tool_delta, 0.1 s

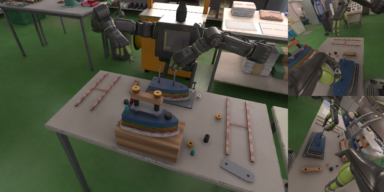R -102 444 842, 4 100 4, 72 0 -69, 96, tips 15 -12 123, 24 104 125, 6 106 125, -10 40 66, -21 39 60. L 158 477 800, -14 92 35, 94 1 34, 12, tips 15 -31 124, 25 -58 126, 6 -58 125, -10 -43 56, -22 -42 51. Base. Camera 667, 0 64 77, 100 0 0

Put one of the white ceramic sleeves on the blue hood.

R500500500i500503499m500500500r500500500l500500500 L498500506500500500489t503482494i497512495m500506498r500500500l501501501
